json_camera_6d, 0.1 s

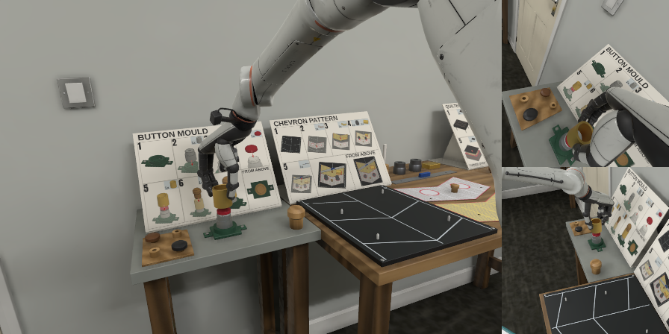R -80 61 765, 7 96 26, -73 -13 68, 41, tips 21 30 176, 34 92 178, 9 92 178, -14 60 80, -31 60 72. Camera 373, -6 -96 -26
{"arm": {"position": [-0.080, 0.061, 0.765], "rotation": [-0.685, 0.234, -0.690, -0.726, -0.130, 0.676], "gripper": 0.041, "thumb": [0.021, 0.030, 0.176], "index": [0.034, 0.092, 0.178], "middle": [0.009, 0.092, 0.178], "ring": [-0.014, 0.060, 0.080], "little": [-0.031, 0.060, 0.072]}}

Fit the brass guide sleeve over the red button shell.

{"arm": {"position": [-0.080, 0.063, 0.765], "rotation": [-0.684, 0.230, -0.692, -0.726, -0.132, 0.674], "gripper": 0.026, "thumb": [0.023, 0.056, 0.170], "index": [0.032, 0.079, 0.174], "middle": [0.009, 0.079, 0.173], "ring": [-0.015, 0.060, 0.079], "little": [-0.031, 0.060, 0.072]}}
